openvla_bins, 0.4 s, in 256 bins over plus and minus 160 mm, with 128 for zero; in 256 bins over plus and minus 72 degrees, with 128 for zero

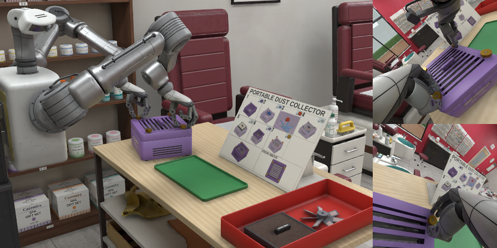R -13 -1 1743, 1 95 31, 100 -1 -2, 30, tips 15 27 134, 26 74 135, 6 74 135, -11 43 71. L -202 -37 1866, 1 95 31, -98 7 -18, 18, tips 16 -33 134, 26 -66 135, 7 -67 135, -11 -47 60. Base. Camera 669, -1 -95 -31

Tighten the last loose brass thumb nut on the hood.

128 117 123 128 128 128 87 127 125 128 128 132 128 128 132 128 128 128 128 128 125 127 128 128 128 44 128 138 130 129 124 129 128 123 130 128 128 128 128 128 128
